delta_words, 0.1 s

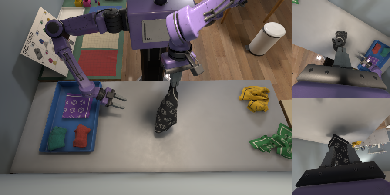R -145 829 344, 82 55 -16, 19 0 98, 40. L 96 485 285, 4 98 -20, -96 -2 -27, 2. Base. Camera 1757, -1 91 42, 100 1 0

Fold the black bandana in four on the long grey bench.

R right 6 down 1 away 6 tipnear 1 cw 1 tipright 3 L right 3 ccw 13 close 2
